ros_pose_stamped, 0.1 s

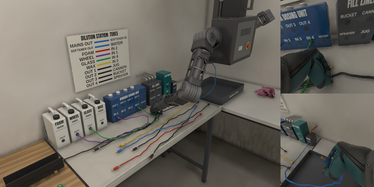R 324 -394 275, -22 41 -89, 97 10 -20, 1, tips 21 36 105, 18 59 108, 6 46 63, -10 44 56. L 381 278 -5, 14 -37 -92, -93 -37 1, 4, tips 19 -31 106, 20 -55 107, 6 -44 74, -10 -40 66. Base. Camera -599 1339 789, 68 -62 -39, -68 -73 -3
right_pose: {position: {x: 0.3235, y: -0.3936, z: 0.2751}, orientation: {x: -0.666, y: -0.707, z: -0.074, w: 0.228}}
right_gripper: {position: 0.0012}
right_thumb: {thumb_x: 0.0205, thumb_y: 0.0364, thumb_z: 0.1054}
right_index: {index_x: 0.0181, index_y: 0.0594, index_z: 0.1080}
right_middle: {middle_x: 0.0064, middle_y: 0.0457, middle_z: 0.0626}
right_ring: {ring_x: -0.0101, ring_y: 0.0435, ring_z: 0.0558}
left_pose: {position: {x: 0.3809, y: 0.2778, z: -0.0052}, orientation: {x: 0.810, y: -0.551, z: 0.164, w: 0.118}}
left_gripper: {position: 0.0036}
left_thumb: {thumb_x: 0.0193, thumb_y: -0.0306, thumb_z: 0.1055}
left_index: {index_x: 0.0200, index_y: -0.0549, index_z: 0.1067}
left_middle: {middle_x: 0.0065, middle_y: -0.0435, middle_z: 0.0737}
left_ring: {ring_x: -0.0101, ring_y: -0.0405, ring_z: 0.0658}
base: {forward: 0.0000, left: 0.0000, turn_left: 0.000}

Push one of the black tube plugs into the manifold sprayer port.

right_pose: {position: {x: 0.3235, y: -0.3943, z: 0.2755}, orientation: {x: -0.666, y: -0.707, z: -0.074, w: 0.228}}
right_gripper: {position: 0.0000}
right_thumb: {thumb_x: 0.0195, thumb_y: 0.0444, thumb_z: 0.1014}
right_index: {index_x: 0.0199, index_y: 0.0501, index_z: 0.1027}
right_middle: {middle_x: 0.0064, middle_y: 0.0457, middle_z: 0.0627}
right_ring: {ring_x: -0.0106, ring_y: 0.0435, ring_z: 0.0553}
left_pose: {position: {x: 0.3805, y: 0.2770, z: -0.0107}, orientation: {x: 0.810, y: -0.551, z: 0.165, w: 0.116}}
left_gripper: {position: 0.0000}
left_thumb: {thumb_x: 0.0203, thumb_y: -0.0516, thumb_z: 0.0955}
left_index: {index_x: 0.0230, index_y: -0.0369, index_z: 0.0948}
left_middle: {middle_x: 0.0065, middle_y: -0.0434, middle_z: 0.0713}
left_ring: {ring_x: -0.0101, ring_y: -0.0404, ring_z: 0.0631}
